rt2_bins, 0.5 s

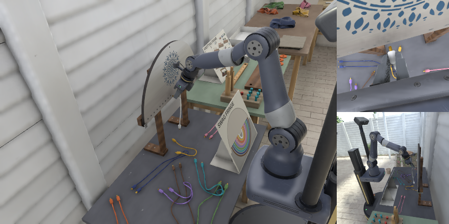R 603 -113 341, 49 0 -87, 0 -100 0, 13. Base. Camera 28 868 1040, 45 -69 -57, -87 -48 -10

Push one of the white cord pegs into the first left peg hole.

0 134 128 128 128 128 128 255 128 128 128
